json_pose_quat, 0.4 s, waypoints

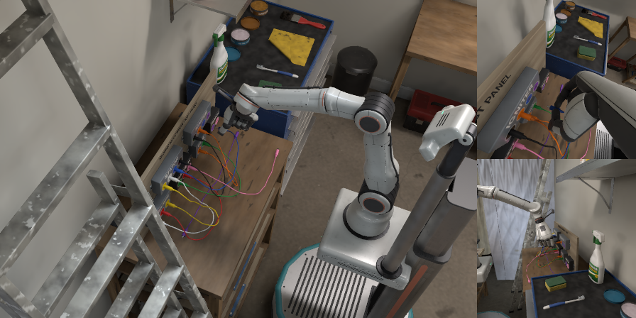R 663 -66 191, 34 32 -89, 0 -94 -34, 0, tips 25 53 154, 26 78 156, 9 64 89, -14 61 79, -31 59 72. Base. Camera 177 1174 1737, 20 -58 -79, -92 -38 5
{"arm": {"position": [0.663, -0.066, 0.191], "rotation": [0.169, -0.971, 0.030, -0.168], "gripper": 0.000, "thumb": [0.025, 0.053, 0.154], "index": [0.026, 0.078, 0.156], "middle": [0.009, 0.064, 0.089], "ring": [-0.014, 0.061, 0.079], "little": [-0.031, 0.059, 0.072]}, "base": [0.000, 0.000, 0.000]}

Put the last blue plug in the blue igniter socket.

{"arm": {"position": [0.669, -0.066, 0.191], "rotation": [0.169, -0.970, 0.030, -0.174], "thumb": [0.026, 0.057, 0.152], "index": [0.027, 0.073, 0.154], "little": [-0.030, 0.058, 0.073]}}
